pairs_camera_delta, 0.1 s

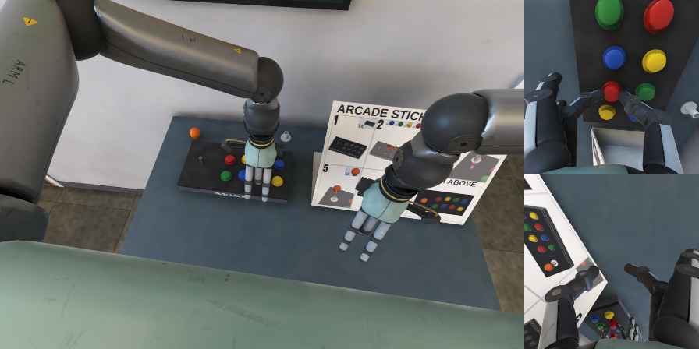R 240 98 579, -1 49 87, -48 76 -44, 37, tips 0 -28 145, 23 98 133, 0 26 146, -23 98 133. L -4 -5 703, -1 52 85, 15 -84 52, 18, tips 0 19 144, 23 -78 145, 0 -17 146, -23 -78 145. Base. Head 8 60. Camera 1475, 0 -50 -87

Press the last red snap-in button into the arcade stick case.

R: position x=+0 y=+0 z=+0 grip=+1 thumb thumb_x=+0 thumb_y=+0 thumb_z=+0 index index_x=+0 index_y=+3 index_z=-3 middle middle_x=+0 middle_y=+0 middle_z=+0 ring ring_x=+0 ring_y=+4 ring_z=-4 | L: position x=+0 y=-2 z=-4 grip=-15 thumb thumb_x=+0 thumb_y=-12 thumb_z=-4 index index_x=+0 index_y=+0 index_z=+0 middle middle_x=+0 middle_y=+19 middle_z=-7 ring ring_x=+0 ring_y=-1 ring_z=-1 | base forward=+0 left=+0 turn_left=+0.0 | head pan=-0.1 tilt=-0.1
